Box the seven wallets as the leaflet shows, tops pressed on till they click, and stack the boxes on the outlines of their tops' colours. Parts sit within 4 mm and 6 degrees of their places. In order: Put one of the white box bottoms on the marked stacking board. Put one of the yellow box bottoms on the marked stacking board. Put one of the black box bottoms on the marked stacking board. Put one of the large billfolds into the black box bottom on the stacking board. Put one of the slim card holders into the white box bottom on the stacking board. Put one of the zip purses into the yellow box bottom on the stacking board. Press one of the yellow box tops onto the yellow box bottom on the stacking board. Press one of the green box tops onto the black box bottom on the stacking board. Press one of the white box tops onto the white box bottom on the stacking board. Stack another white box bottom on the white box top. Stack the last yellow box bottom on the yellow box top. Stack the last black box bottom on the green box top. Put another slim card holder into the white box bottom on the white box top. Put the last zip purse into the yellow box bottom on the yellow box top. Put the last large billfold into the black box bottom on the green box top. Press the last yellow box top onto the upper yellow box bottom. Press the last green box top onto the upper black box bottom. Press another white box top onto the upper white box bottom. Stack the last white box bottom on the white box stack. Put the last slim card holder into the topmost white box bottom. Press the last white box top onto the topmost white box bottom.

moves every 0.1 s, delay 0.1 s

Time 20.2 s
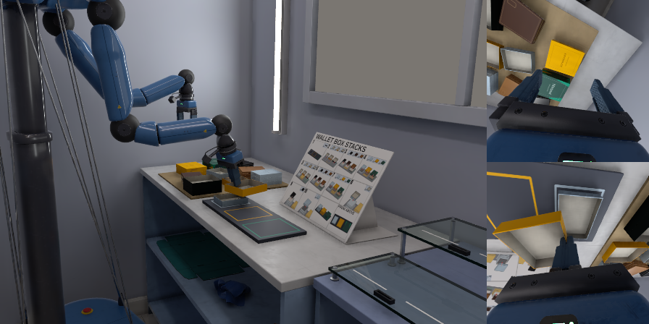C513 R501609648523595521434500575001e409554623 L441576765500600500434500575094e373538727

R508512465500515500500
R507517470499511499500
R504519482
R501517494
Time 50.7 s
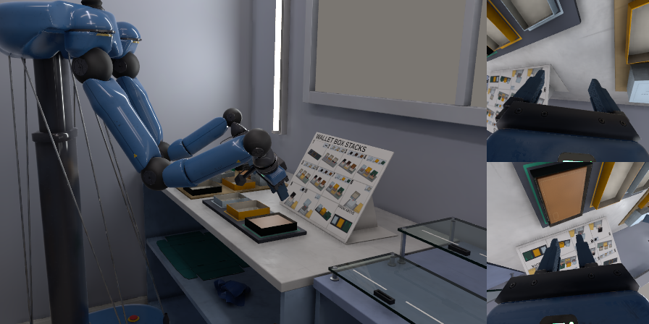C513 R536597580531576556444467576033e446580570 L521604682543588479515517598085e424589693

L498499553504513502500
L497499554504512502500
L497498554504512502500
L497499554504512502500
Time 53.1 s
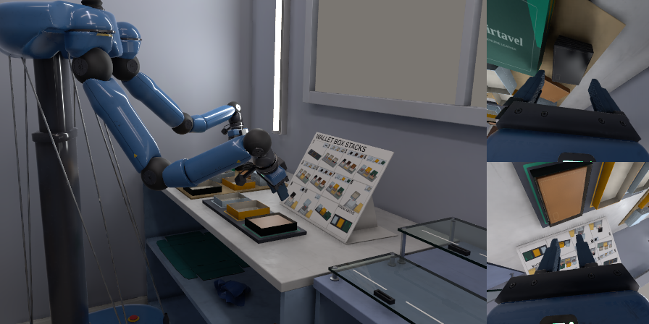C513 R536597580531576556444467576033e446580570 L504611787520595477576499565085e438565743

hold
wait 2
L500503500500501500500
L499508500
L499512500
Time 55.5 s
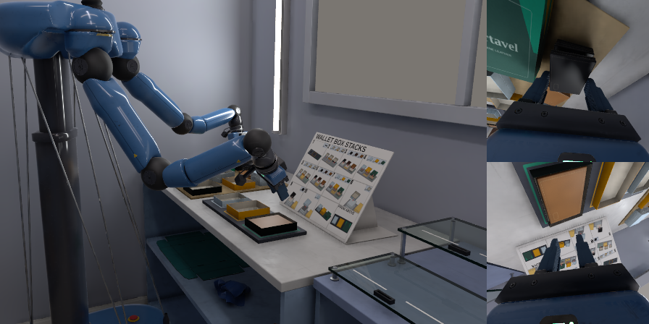C513 R536597580531576556444467576033e446580570 L504614787520595477577500564068e438566743

hold
L500499500
hold
L500498500
L500492500
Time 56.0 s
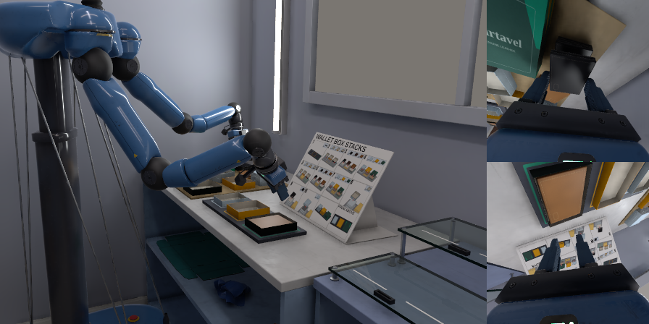C513 R536597580531576556444467576033e446580570 L504612787520595477577500564068e438565743

L500485498
L504479488500499500500
L510477475500498500500
L514484461500497500500
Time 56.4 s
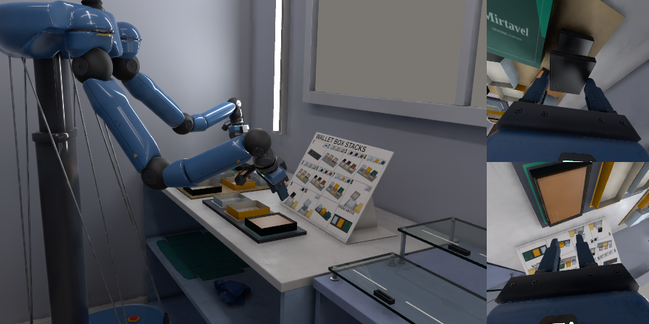C513 R536597580531576556444467576033e446580570 L506605784521595477576499565068e438566742

L515493451499496500500
L514499447499494500500
L512501446499493500500
L509501446499493500500
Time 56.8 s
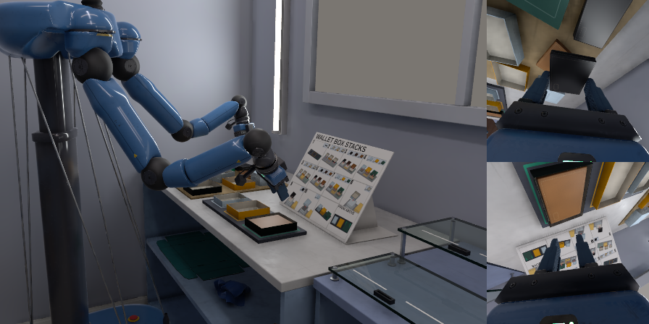C513 R536597580531576556444467576033e446580570 L513602763522595479571499571068e439572731

L507501446500493500500
L504502445500493500500
L502502445499492500500
L499501445499492500500
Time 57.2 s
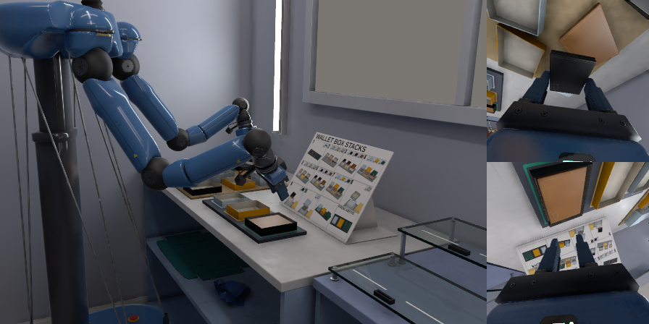C513 R536597580531576556444467576033e446580570 L516603739525595482562499578068e437579718

L497501446500491500500
L496502446500491500500
L494501446499491500500
L492501446499491500500
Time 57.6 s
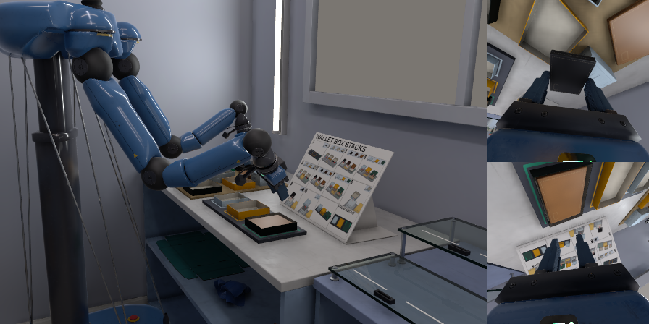C513 R536597580531576556444467576033e446580570 L515604715527595485550499586068e432585706

L491502446499491500500
L490502446500491500500
L489501447500491500500
L488501447499490500500
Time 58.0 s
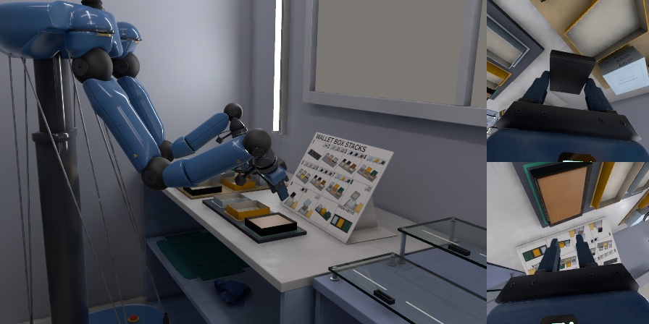C513 R536597580531576556444467576033e446580570 L512604691529595489538499593068e426588696

L487502447499490500500
L487501447500491500500
L487501447500491500500
L487502447499491500500
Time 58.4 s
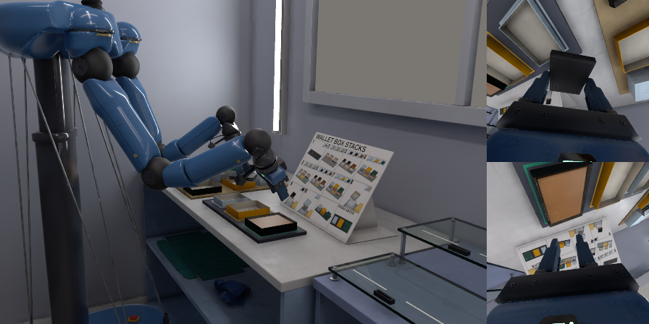C513 R536597580531576556444467576033e446580570 L507605667530595494523499597068e422590688

L487502447499492500500
L487501448500492500500
L487501447500492500500
L488501446499493500500
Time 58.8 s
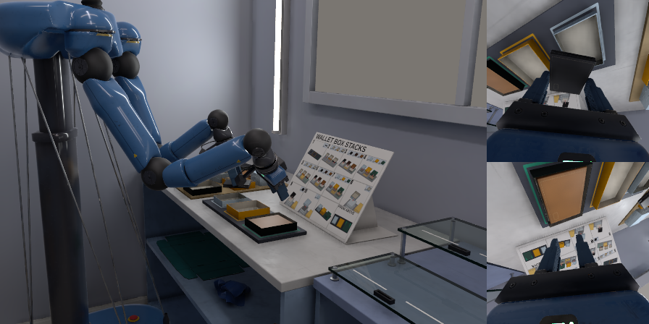C513 R536597580531576556444467576033e446580570 L502606644531595498510499599068e422589679

L489501447499494501500
L490501447499494500500
L491502447499494500500
L493503452500495500500
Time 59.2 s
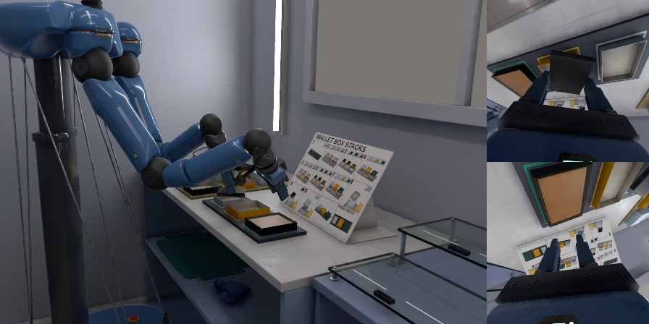C513 R536597580531576556444467576033e446580570 L498607620531595501500499600068e424586668

L494504459500497500500
L496505470499498500500
L498506481499499500500
L500505491
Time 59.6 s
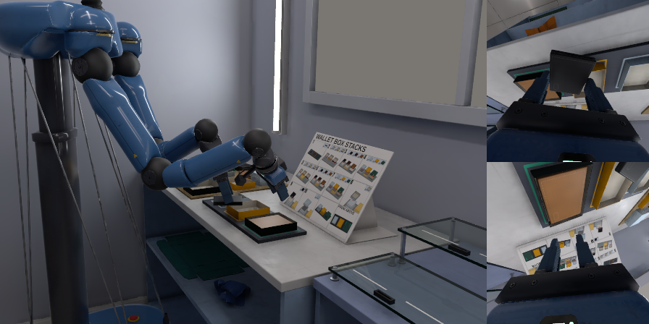C513 R536597580531576556444467576033e446580570 L496609604531595502495499600068e426581658

L500502497
hold
hold
B500500504
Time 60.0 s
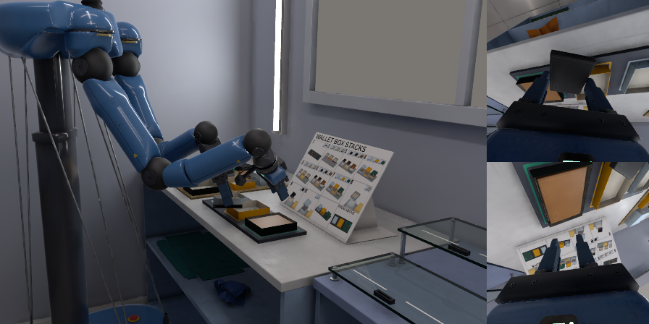C513 R536597580531576556444467576033e446580570 L496610602531595502495500600068e426580657

B499500515
L500500501 B497499531
B496499545
B495499557
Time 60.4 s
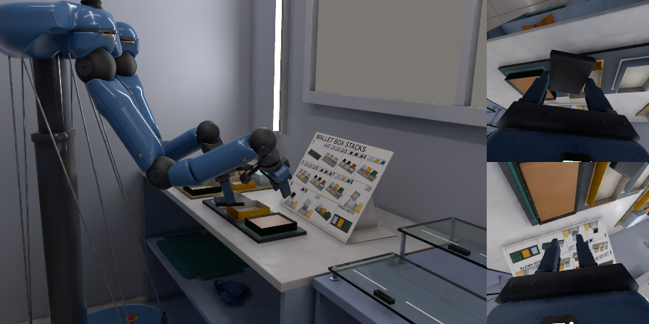C513 R539597590528576559439467572033e449580573 L498610610531595504488500599068e425580659

B495499565
B494499568
B494499567
B495499562
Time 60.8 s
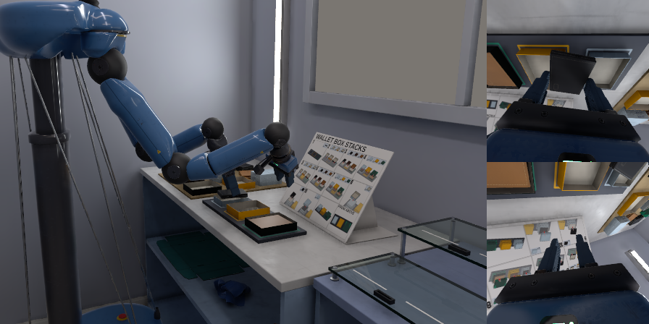C513 R543597623516576563426467559033e457580588 L499610634529595510469500595068e418580667

B496499553
B497500540
B498500524
hold
